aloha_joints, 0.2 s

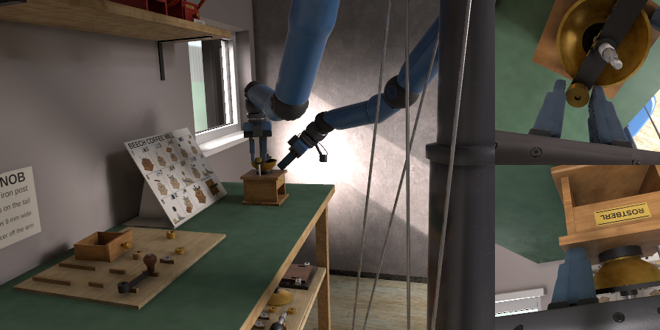R joints -19 35 44 37 -44 -54, 686 93 919, 42 59 -69, -81 58 0, 0. L joints -2 33 69 -1 -101 163, 627 201 968, 1 1 -100, -32 -95 -1, 29. Torso joints 785. Base. Camera -799 655 1219, 94 -27 -18, -29 -96 -6
[-0.031, 0.572, 1.200, -0.010, -1.766, 2.849, 0.30, -0.335, 0.609, 0.763, 0.638, -0.770, -0.943, 0.00, 0.785, 0.000, 0.000, 0.000]

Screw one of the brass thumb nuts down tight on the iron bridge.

[-0.031, 0.575, 1.195, -0.010, -1.764, 2.847, 0.00, -0.336, 0.613, 0.747, 0.638, -0.767, -0.946, 0.01, 0.785, 0.000, 0.000, 0.000]
